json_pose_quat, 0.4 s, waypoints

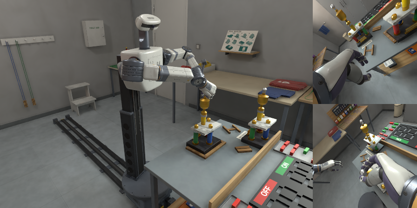R 505 -37 381, -49 68 -54, 87 36 -34, 18, tips 15 30 124, 23 63 125, 6 63 125, -10 43 57, -22 42 51. L 402 300 202, 0 0 -100, -97 26 0, 35, tips 15 -22 124, 24 -72 125, 6 -72 126, -10 -40 66, -21 -39 60. Base. Camera 870 -1145 775, -50 78 -38, 85 53 -3
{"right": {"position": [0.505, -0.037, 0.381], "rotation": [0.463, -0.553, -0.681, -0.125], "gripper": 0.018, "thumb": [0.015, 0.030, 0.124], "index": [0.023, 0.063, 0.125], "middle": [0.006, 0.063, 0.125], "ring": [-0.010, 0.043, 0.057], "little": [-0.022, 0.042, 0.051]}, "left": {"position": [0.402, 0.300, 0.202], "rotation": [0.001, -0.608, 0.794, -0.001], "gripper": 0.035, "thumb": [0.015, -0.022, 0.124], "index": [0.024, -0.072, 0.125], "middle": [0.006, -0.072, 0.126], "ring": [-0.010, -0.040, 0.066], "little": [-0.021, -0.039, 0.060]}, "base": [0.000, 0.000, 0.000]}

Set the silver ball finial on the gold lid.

{"right": {"position": [0.505, -0.038, 0.377], "rotation": [0.461, -0.537, -0.689, -0.156], "gripper": 0.003, "thumb": [0.015, 0.037, 0.122], "index": [0.023, 0.060, 0.124], "middle": [0.006, 0.059, 0.124], "little": [-0.021, 0.041, 0.052]}, "left": {"thumb": [0.015, -0.021, 0.124], "middle": [0.006, -0.072, 0.125]}}
